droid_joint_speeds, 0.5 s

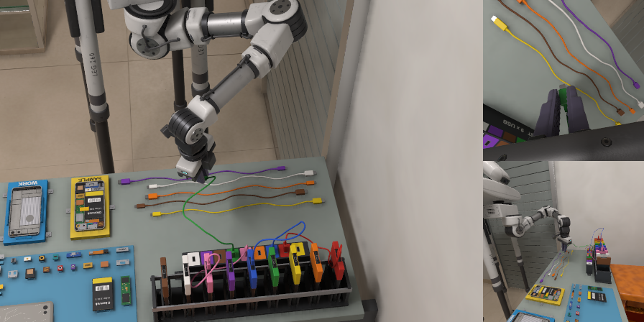R joints -63 110 94 130 -104 -87 -110, 585 28 149, -10 18 -98, -71 68 19, 11. Torso joints 653. Base. Camera 1721 -283 1624, -60 22 -77, 31 95 3

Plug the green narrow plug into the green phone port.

[-0.13, 0.00, -0.15, -0.21, 0.53, -0.17, -0.37, 1.00, -0.002, 0.000, 0.000, 0.000]
